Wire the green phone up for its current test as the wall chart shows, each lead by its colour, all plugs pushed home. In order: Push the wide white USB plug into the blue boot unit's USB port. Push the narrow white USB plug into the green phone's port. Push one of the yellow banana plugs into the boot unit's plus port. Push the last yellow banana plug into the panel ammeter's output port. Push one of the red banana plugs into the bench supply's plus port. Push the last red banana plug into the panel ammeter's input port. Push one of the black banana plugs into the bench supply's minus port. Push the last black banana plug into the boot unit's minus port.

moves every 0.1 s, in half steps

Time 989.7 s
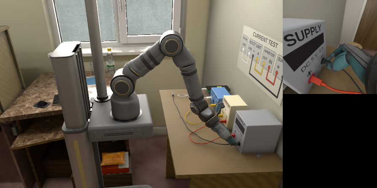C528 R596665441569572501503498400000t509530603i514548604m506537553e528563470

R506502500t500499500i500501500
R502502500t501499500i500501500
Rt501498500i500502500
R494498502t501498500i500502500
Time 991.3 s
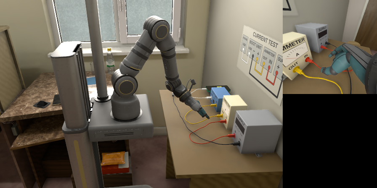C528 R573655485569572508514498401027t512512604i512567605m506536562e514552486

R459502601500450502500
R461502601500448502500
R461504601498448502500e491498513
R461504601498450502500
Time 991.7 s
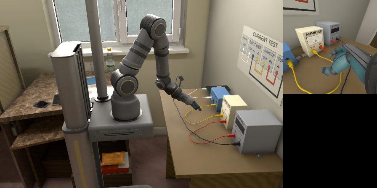C528 R566656502563573527542497409027t512512604i512567605m506536562e511551489

R461506601498450502500
R461506601500448502500
R463508602500448502500
R463508604500448502500
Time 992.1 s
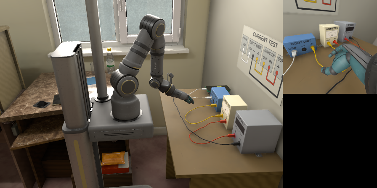C528 R560657518554574541563497423027t512512604i512567605m506536562e510552492

R465510604500450502500
R465510604500450502500
R465512602500448504500
R465514602500448502500
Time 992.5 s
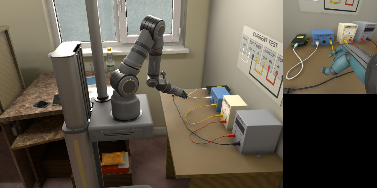C528 R553659538537575555585497447027t512512604i512567605m506536562e511554496

R465518602498448502500
R465522600498450502500
R470528590500456502500
R475532572500464502500
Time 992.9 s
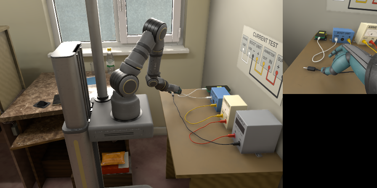C528 R546663555519576562596498474027t512512604i512567605m506536562e514557501

R485524545500476502500
hold
hold
R500500500
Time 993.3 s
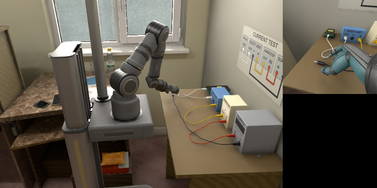C528 R544666561512576564599498484027t512512604i512567605m506536562e516560503

hold
hold
R507508509502498500500t500505500i500494500
R513518519i500490500
R514528523500496500500t500505500i500495500
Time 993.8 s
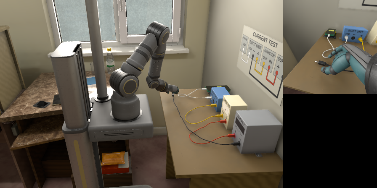C528 R545667563511576564599499485022t512515604i512562605m506536562e517562504

R513530519t500504500i500495500
R507526511t500504500
R504520502
Rt500504500
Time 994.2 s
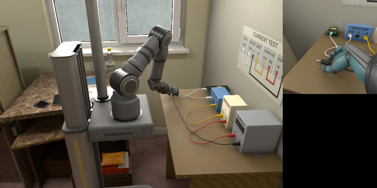C528 R546672566510576564599498486015t512519604i512557605m506536562e520566506

Rt501504500i501494499
Rt501510498i502487497m500500498
Rt500512497m500500497
Rt498499501i499505501m499500501
